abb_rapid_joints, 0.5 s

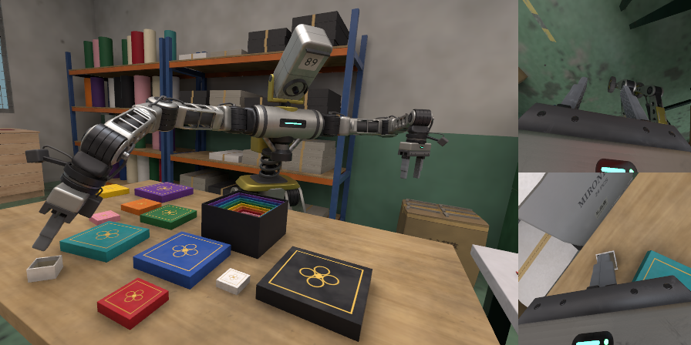R joints 95 66 -115 50 -107 69 -97, 444 -702 865, -2 -52 -86, -100 4 0, 0. L joints 91 82 -83 115 94 -97 34, 361 371 938, 0 0 -100, 1 -100 0, 61. Torso joints 351. Base. Camera 992 -525 1097, -90 40 -19, 40 92 5
T_ROB_R: MoveAbsJ [95.2,65.9,-115.3,49.5,-106.6,69.4,-96.7], vmax, fine, tool0;
T_ROB_R: g_MoveTo 0.0;
T_ROB_L: MoveAbsJ [90.8,81.7,-82.5,115.3,93.8,-97.3,34.2], vmax, fine, tool0;
T_ROB_L: g_MoveTo 60.6;
Set_torso [350.6];
Set_base [0.0,0.0,0.0];

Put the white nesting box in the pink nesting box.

T_ROB_R: MoveAbsJ [90.5,64.5,-115.3,47.6,-105.2,65.6,-95.3], vmax, fine, tool0;
